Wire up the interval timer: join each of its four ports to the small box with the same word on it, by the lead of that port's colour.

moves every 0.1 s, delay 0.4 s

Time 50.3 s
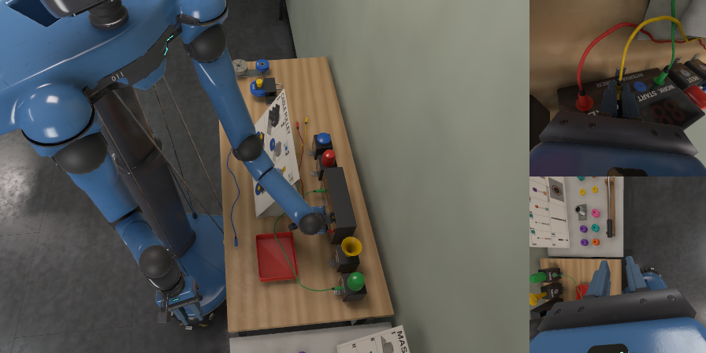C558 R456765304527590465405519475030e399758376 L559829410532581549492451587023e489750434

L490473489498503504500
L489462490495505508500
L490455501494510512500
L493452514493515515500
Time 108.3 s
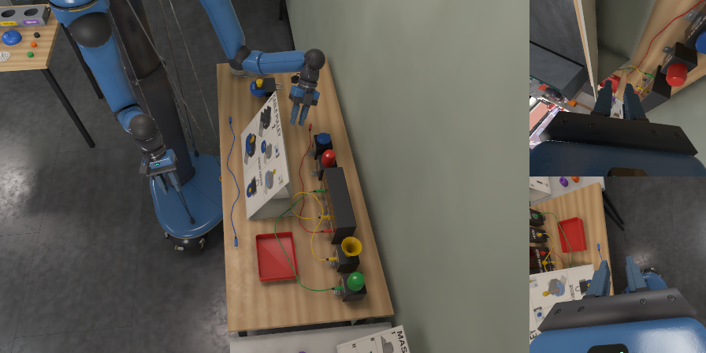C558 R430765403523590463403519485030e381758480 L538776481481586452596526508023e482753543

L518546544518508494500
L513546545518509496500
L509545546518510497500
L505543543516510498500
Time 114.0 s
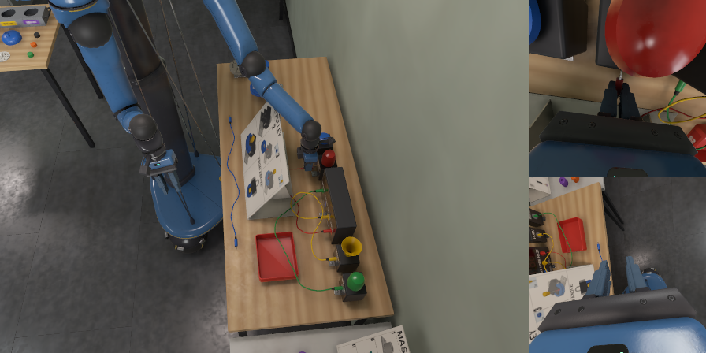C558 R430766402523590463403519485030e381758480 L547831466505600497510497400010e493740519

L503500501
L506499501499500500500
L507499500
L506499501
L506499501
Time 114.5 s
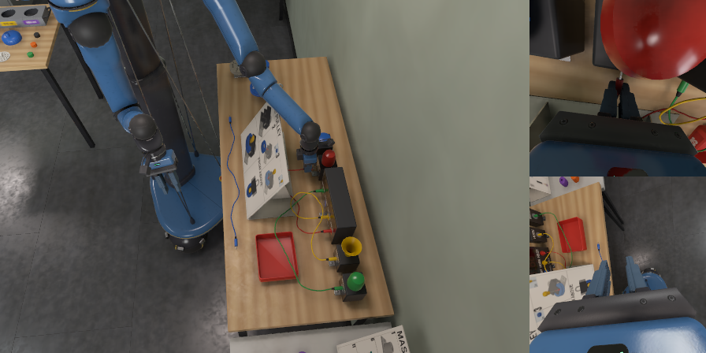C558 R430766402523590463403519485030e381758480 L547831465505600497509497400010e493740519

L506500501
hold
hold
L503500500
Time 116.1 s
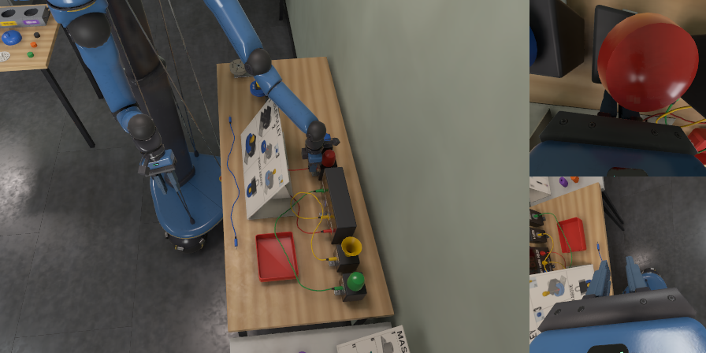C558 R429765402523590463403519485030e381758480 L553831466504600497509496400010e499735516

hold
L506500500
L502500500500499499500
L499500500
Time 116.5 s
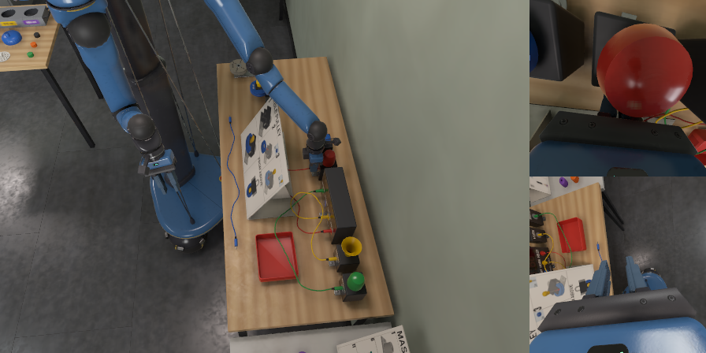C558 R429765402523590463403519485030e381758480 L553831466504600497509497400010e500734515

L497500500500500500500
L497500500
hold
hold
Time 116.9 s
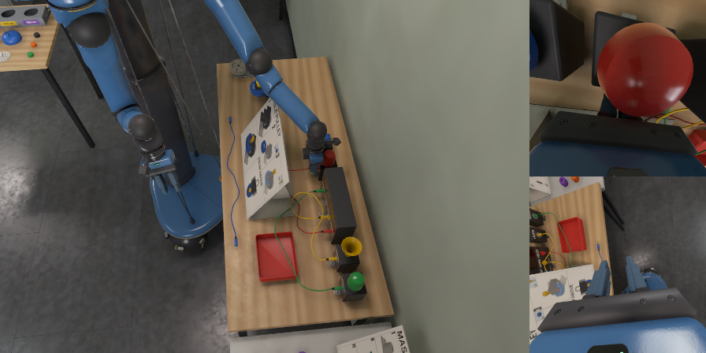C558 R430766402523590463403519485030e381758480 L553831466505600497509497401010e498736517

L499499500500500500500
hold
hold
hold
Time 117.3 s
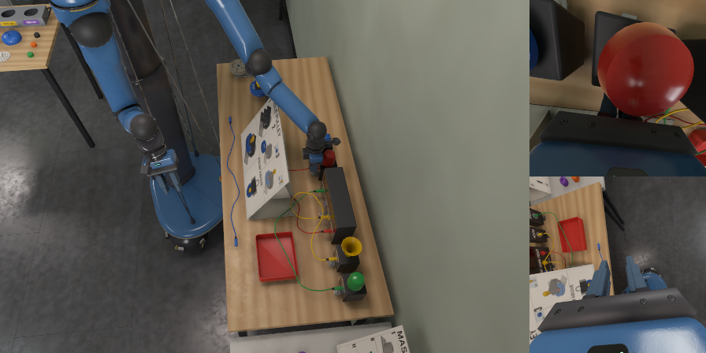C558 R431765403523590463403519485030e381758480 L553831466505600497509496400010e498736517

L498499499500500500516
hold
hold
hold
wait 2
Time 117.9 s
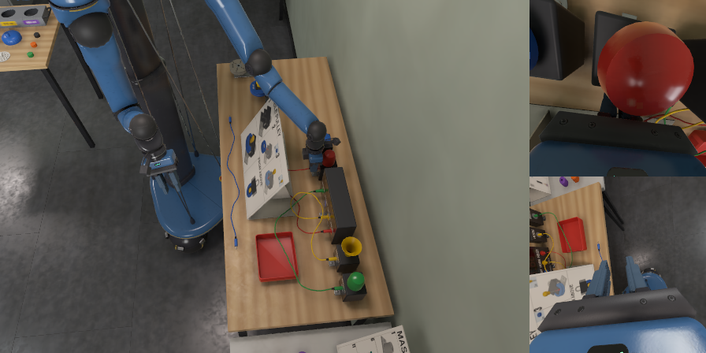C558 R430765403523590463403519485030e381758480 L553831466505600497509497401016e498736517

L500496500
L499487500500498501500
L497476501499494500500
L495466503499489497500
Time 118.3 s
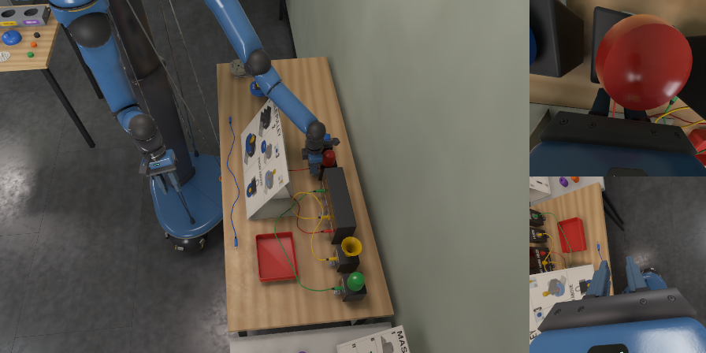C558 R430766402523590463403519485030e381758480 L552830466505600497509496400026e497736517

L492460506499485496500
L488455509498481496500
L485453512497477495500
L482452514495475494500
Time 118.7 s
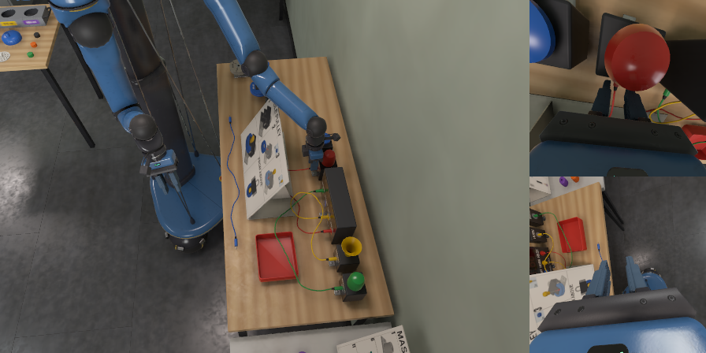C558 R430766402523590463403519485030e381758480 L552821466507600496518495402026e491743522

L480452515493474494500
L477451516492473494500
L475451515490474494500
L475451514488475494500
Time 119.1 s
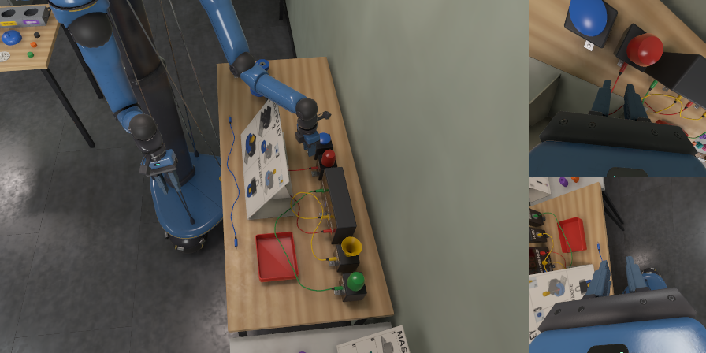C558 R430766402523590463403519485030e381758480 L545800471517598494548487413026e480751531

L474451513486476494500
L473453512484476495500
L472455511482476496500
L471463511481475499500
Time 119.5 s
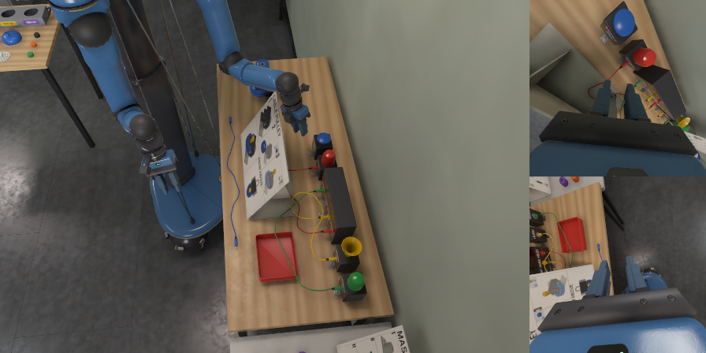C558 R430765402523590463403519485030e381758480 L535778478529595488575469441026e470755540

L470473512480472502500
L472489513481469506500
L474505514483468509500
L477518517486467511500
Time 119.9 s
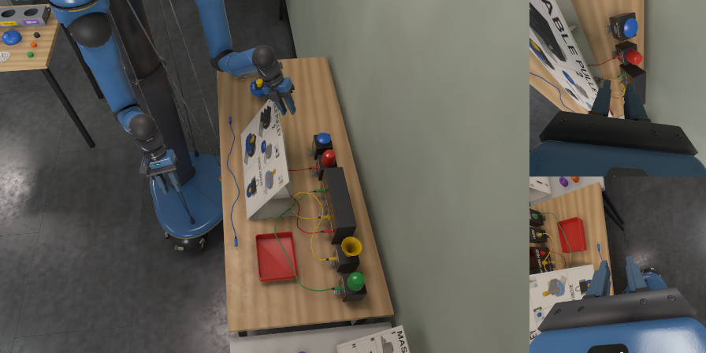C558 R430766402523590463403519485030e381758480 L521758484542587475588454489026e462757548

L479527518490467512500
L480534521493467512500
L481538523495467512500
L481539526496468511500
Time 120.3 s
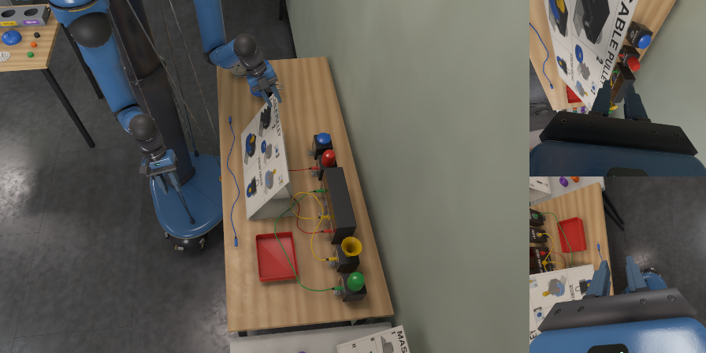C558 R430765402523590463403519485030e381758480 L510761491543587476585470542026e454758559

L481540529498468509500
L481540532500468507500
L481540534501469506500
L480539537502470505500
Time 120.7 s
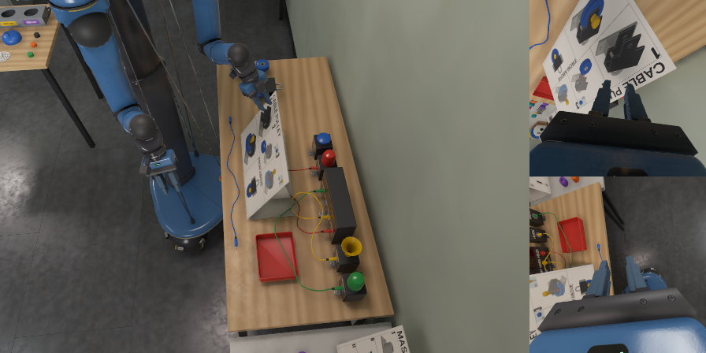C558 R430765402523590463403519485030e381758480 L503776500537592487562485577026e447757571

L480537539503470504500
L479535542505471502500
L479534544506472500500
L479531545506473499500
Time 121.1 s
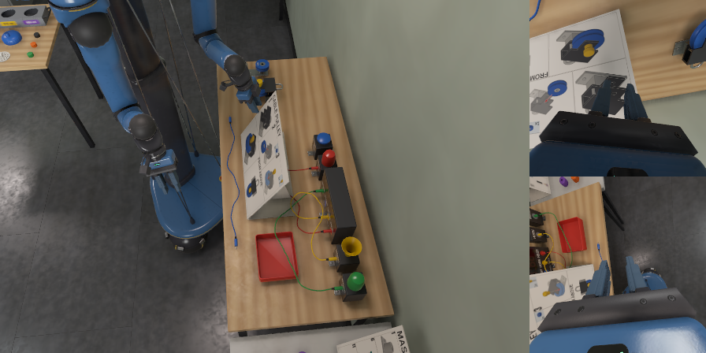C558 R430765402523590463403519485030e381758480 L493796517529595507516488598026e442754583

L479528546506474498500
L481523542506477497500
L485517535505482497500
L491509521503490498500
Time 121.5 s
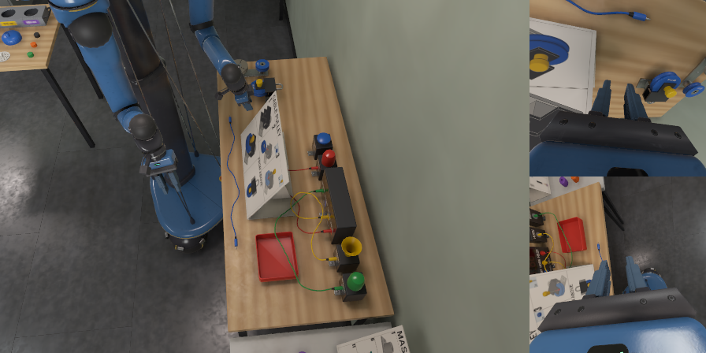C558 R430765402523590463403519485030e381758480 L485809534523594525478480596026e438749593

L497503507501496499500
hold
hold
hold
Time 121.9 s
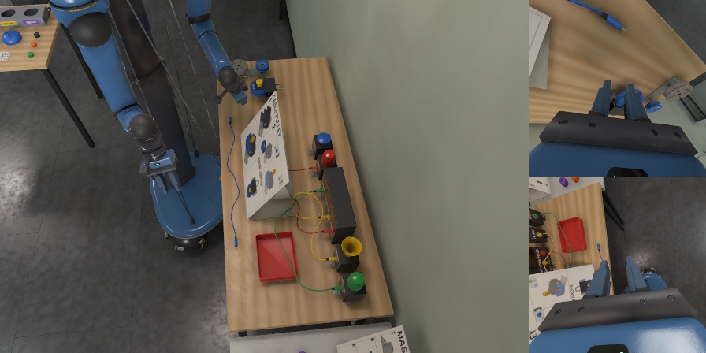C558 R430765403523590463403519485030e381758480 L479817550519591537453476585026e436746599

hold
hold
L501499500
hold
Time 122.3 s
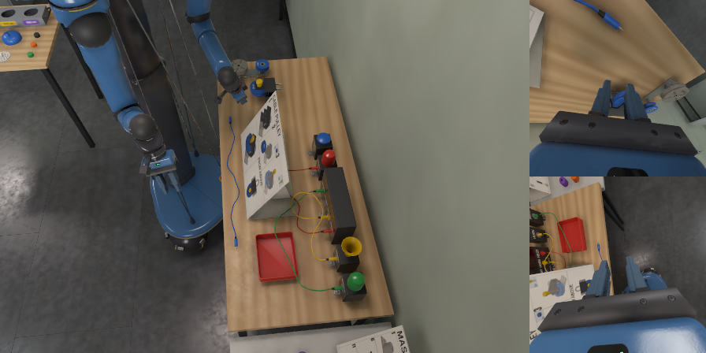C558 R430765402523590463403519485030e381758480 L479817549519591537452475584026e436746599

hold
B501500501
B504497507
B510489519
B519479533
B527470547
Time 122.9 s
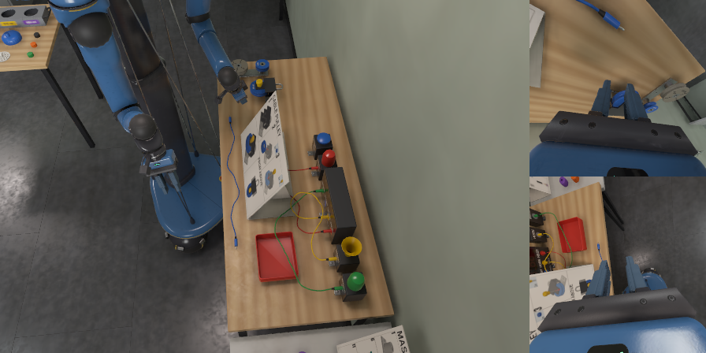C558 R430765402523590463403519485030e381758480 L479817549519591537452476584026e435746599

B534464557
B538460565
L501500498 B541458569
B540459569
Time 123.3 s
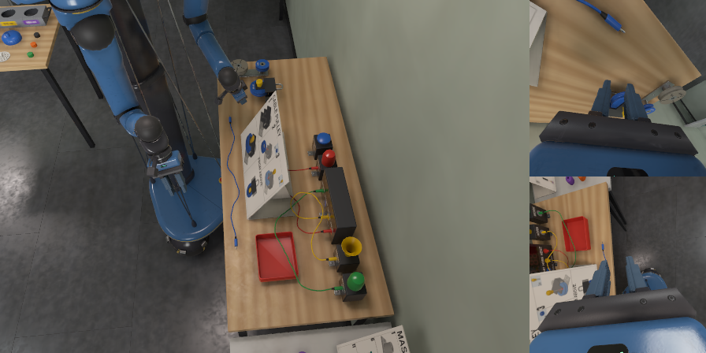C558 R440765398526590464404519478030e387758467 L478817548516591538446476581026e429746590

B538461565
B533465558
B527471548
B519479535
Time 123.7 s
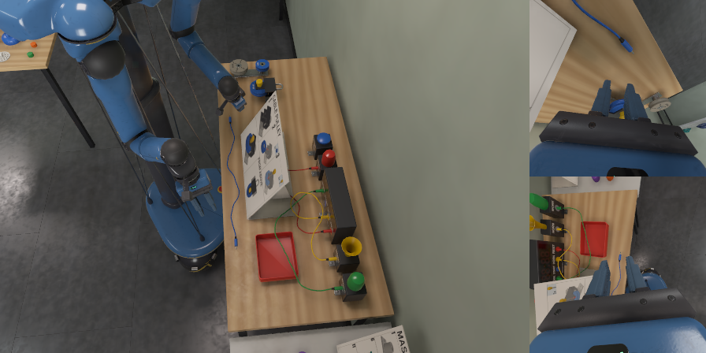C558 R468766381533590471411519459030e402758439 L475817535508591541431475568026e419746569

B511488519
hold
hold
hold
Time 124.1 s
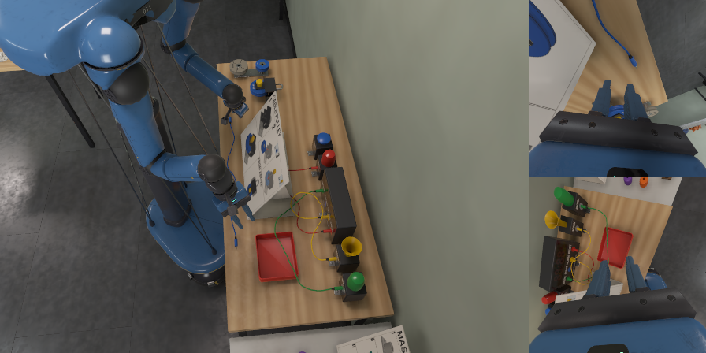C558 R494766373537590476419519445030e417758422 L475817528501591542421475556026e414746553

hold
hold
hold
hold
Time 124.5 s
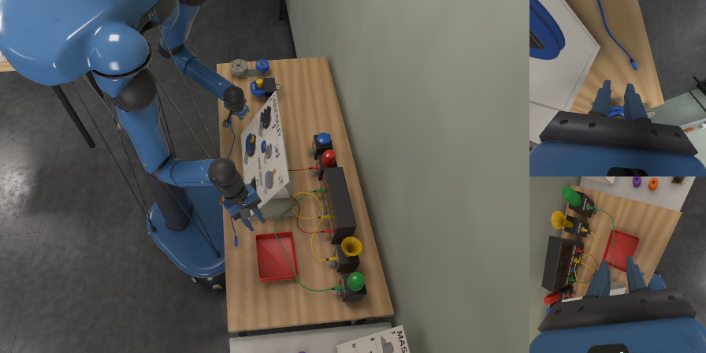C558 R497765374537590477420519443030e418758421 L475817527500591541420476554026e414746552

hold
hold
R498503502501506499497 L499491497500498499500
R498509501503514499500 L499485493500495498500
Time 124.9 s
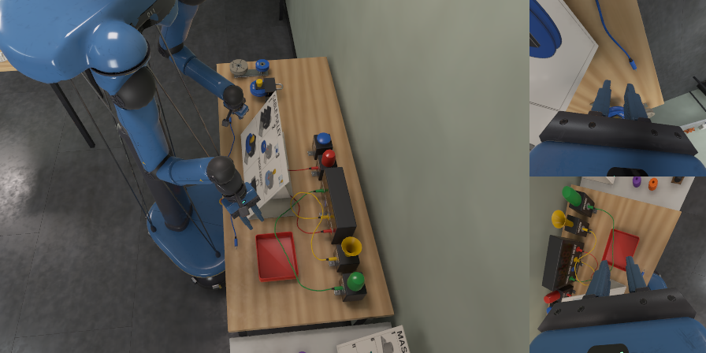C558 R497766373537590477420519443030e418758421 L475817527500591542420475554026e414746551

R497515501504522498500 L495498499501487495500
R496519502505527496500 L490514509501478492500
R494521504506532494500 L483520515498472490500
R493521505506536493500 L479519515495469489500
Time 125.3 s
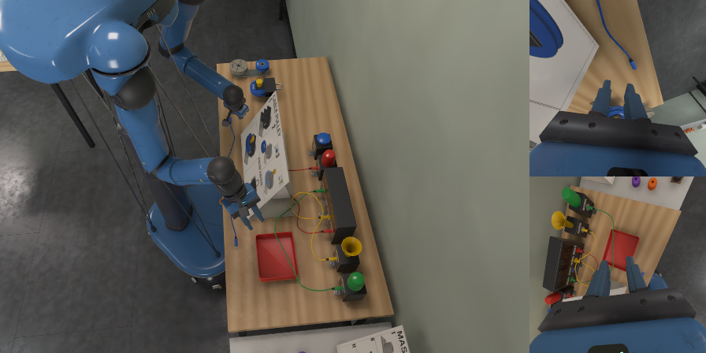C558 R496767374536590476416520449029e417758422 L475814526500591541418476553026e415746553

R492521507506536492500 L481512511493472490500
R492521508506536491500 L487505507492477491500
R494521507506536490500 L492508505494486494500
R494521507506536489500 L496513504497494497500
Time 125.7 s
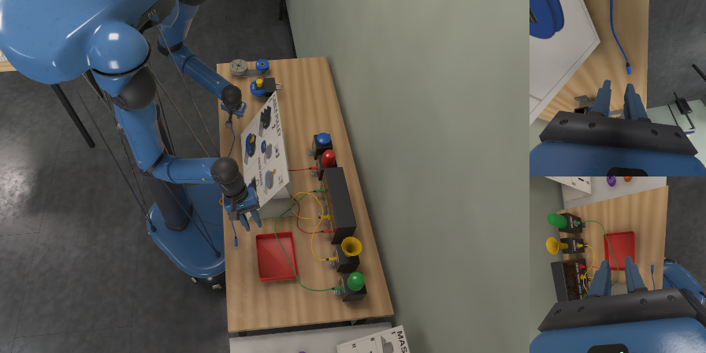C558 R494775375530590468405529492027e410757424 L469820530497592540403488521026e408742553

R494521508506536488500 L499510502
R493520510506536487500 L501503501
R493519511506536486500
R493519511507535486500 L500500501
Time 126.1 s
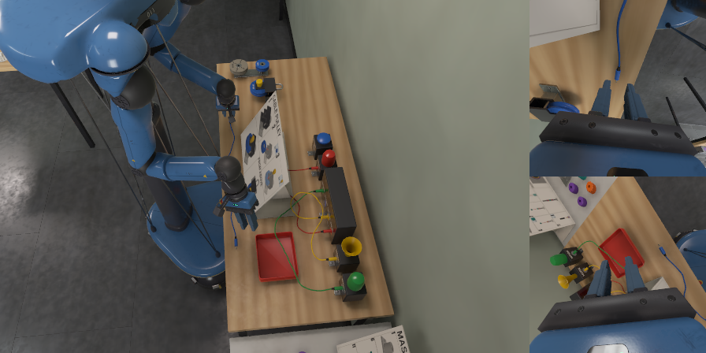C558 R491785378523589461420540545027e404756424 L464824533497595530400499492026e397739545

R493519511507535486500
R492519511506535486500
R492519511506535486500
R492519511507535486500
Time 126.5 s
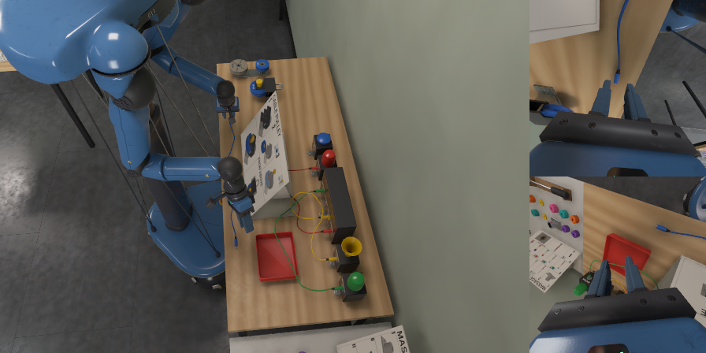C558 R488794383519589458464546581027e399755423 L464826534498596529400500492026e397739544

R491519511507535486500
R491519511506536486500
R491520511506536487500
R490520511506535487500
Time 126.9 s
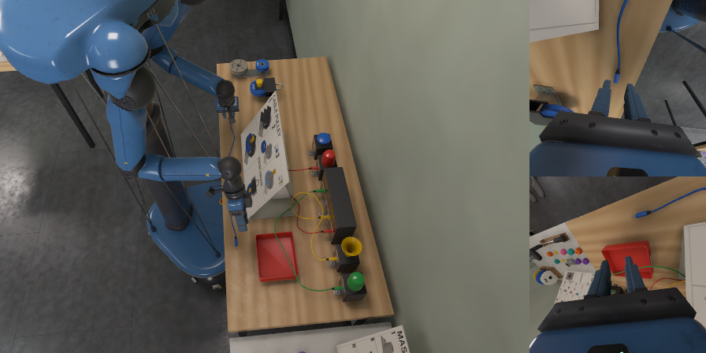C558 R485802388515589457521540589027e396754421 L464826534498596529400500492026e397739544

R490521510506535487500
R490521509505535488500
R491520508504532490500
R492520506504527491500
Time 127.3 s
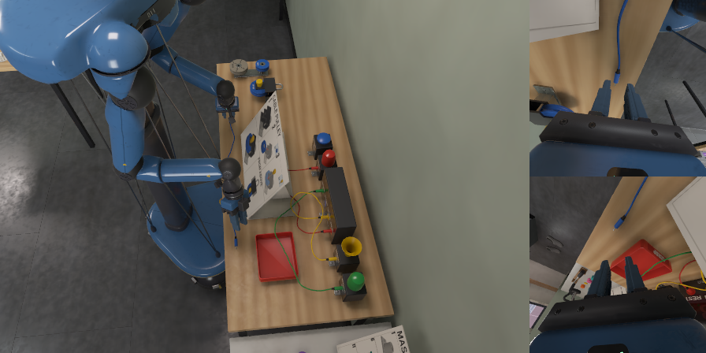C558 R480812393510590458576521562027e395754419 L464826534498596529400500492026e397739544

R494518503503519494500
R496515500502512496500
R498509499501506498500
hold
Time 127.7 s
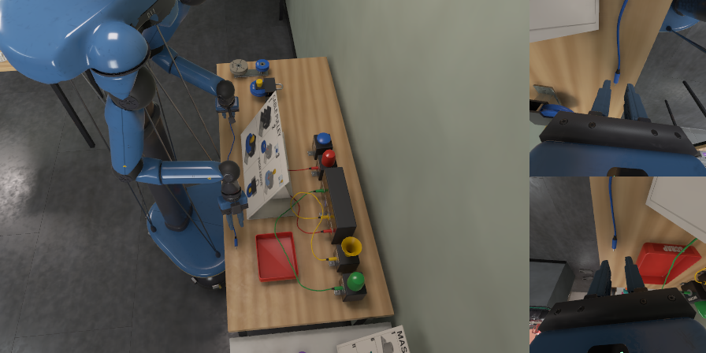C558 R477820396505591460597505524027e395754418 L464826534498596529400500492026e397739544

hold
hold
hold
hold
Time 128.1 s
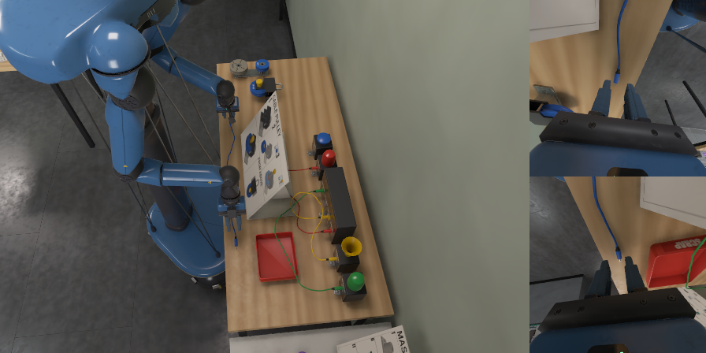C558 R475826396503592461600500508027e395754418 L464826534498596529400500492026e397739544

hold
hold
hold
L500500499
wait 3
R501507497 L500506502
R501514493500501500500 L500514504
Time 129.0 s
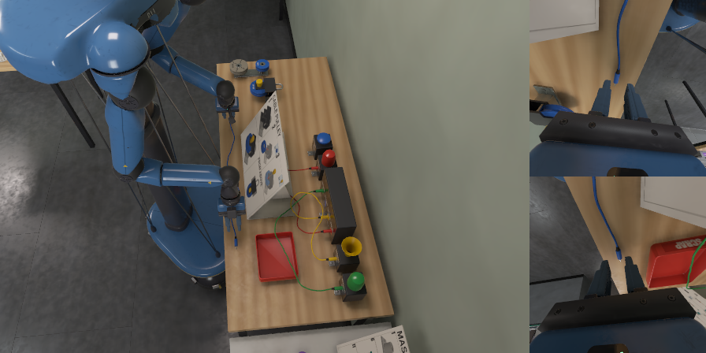C558 R475826396503592461600500509027e395754418 L464826534498596529400500492026e398739545

R502518490 L500519506
R502521489500501500500 L500521507
R502520491 L500520506
R501517493 L500517505
